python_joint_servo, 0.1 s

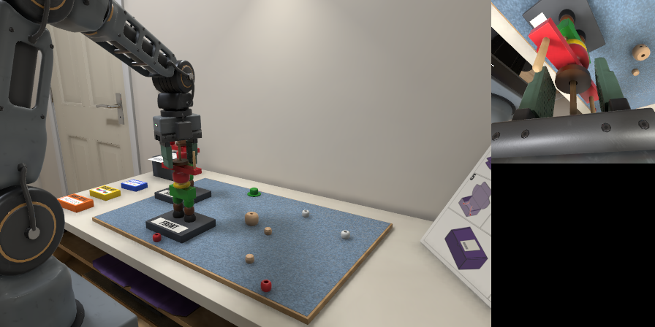R joints -14 9 109 0 62 124, 448 94 179, 0 -1 -100, 94 -34 0, 47. Torso joints 424. Base. Camera -64 -521 382, 75 61 -26, 63 -78 -2
arm.servo_j([-0.241, 0.157, 1.896, -0.008, 1.090, 2.158])
arm.gripper.move(0.047)
torso.move(0.424)
base.move(0.000, 0.000, 0.000)

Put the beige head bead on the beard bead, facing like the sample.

arm.servo_j([-0.241, 0.156, 1.896, -0.008, 1.090, 2.158])
arm.gripper.move(0.052)
base.move(0.000, 0.000, -0.001)
